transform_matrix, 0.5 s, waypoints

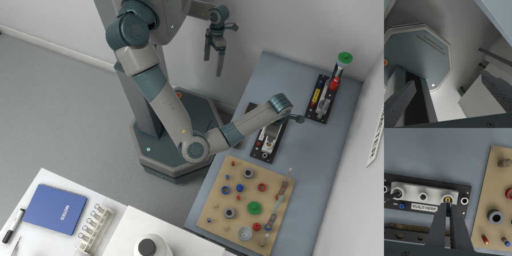R 578 -150 881, 1 -1 -100, 1 -100 1, 8. L 200 117 837, 3 -39 -92, 71 -64 29, 128. Base. Camera 635 -850 2309, -24 38 -89, 91 41 -6
right matrix: 1.000 0.011 0.007 0.578 0.011 -1.000 -0.006 -0.150 0.007 0.006 -1.000 0.881; gripper: 0.008
left matrix: 0.707 0.707 0.031 0.200 0.661 -0.644 -0.386 0.117 -0.253 0.293 -0.922 0.837; gripper: 0.128
base: 0.000 0.000 0.000

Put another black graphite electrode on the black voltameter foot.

right matrix: 1.000 0.010 0.009 0.578 0.010 -1.000 0.001 -0.151 0.009 -0.001 -1.000 0.868; gripper: 0.000
